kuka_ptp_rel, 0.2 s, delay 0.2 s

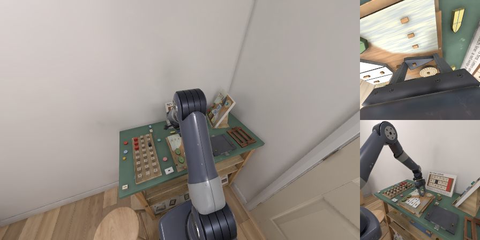R joints 4 49 79 -23 53 -80, 559 -105 42, 0 -32 -95, 100 0 0, 71. Torso joints 517. Base. Camera 21 124 702, 71 -26 -65, -35 -94 0

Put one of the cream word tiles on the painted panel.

PTP_REL {A1 0.07, A2 0.05, A3 -0.12, A4 0.01, A5 0.05, A6 -0.10}
GRIP(86.1)
